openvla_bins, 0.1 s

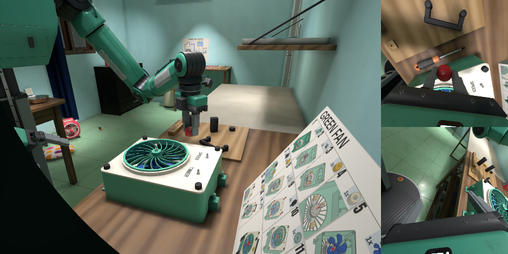R -396 79 595, 36 25 90, 78 -60 -15, 110. L 1 10 699, 1 93 37, 62 28 -73, 36. Base. Camera 1153, -1 -93 -37

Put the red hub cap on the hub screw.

128 128 128 128 128 128 255 116 130 114 128 111 121 61 128 128 128
